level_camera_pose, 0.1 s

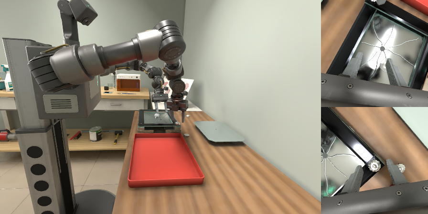R 111 289 824, 11 97 23, 91 0 -42, 54. L 21 288 972, 17 86 -49, -94 -1 -35, 54. Base. Camera 366, 1 26 97, 100 -4 0
R528572456511597523591500458054 L505572493517586451406499465054 B500500500

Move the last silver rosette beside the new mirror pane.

R528576456511597523591500458054 L505575493518586453406500465054
